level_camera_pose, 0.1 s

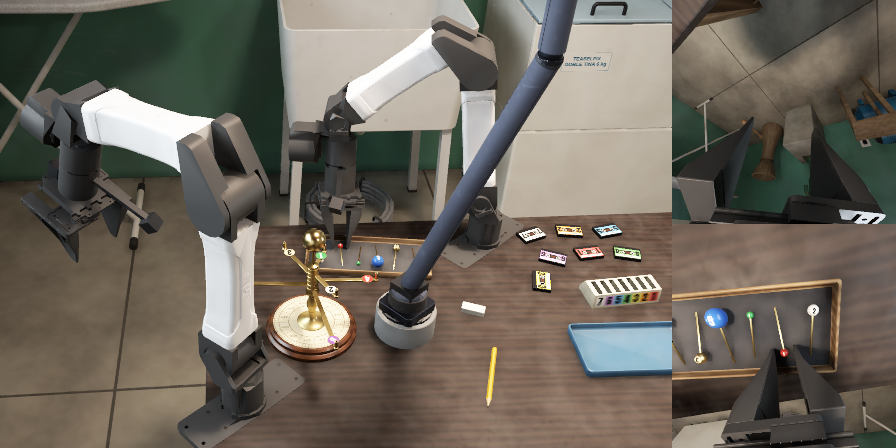R 47 929 1203, 2 98 -19, -100 0 -8, 25. L -340 783 993, -24 95 20, -58 2 -82, 75. Camera 946, 2 59 80, 100 -4 0
R512732551502598481400500492025 L415696498476595520442502418075

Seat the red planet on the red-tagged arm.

R512732551501598481400500492022
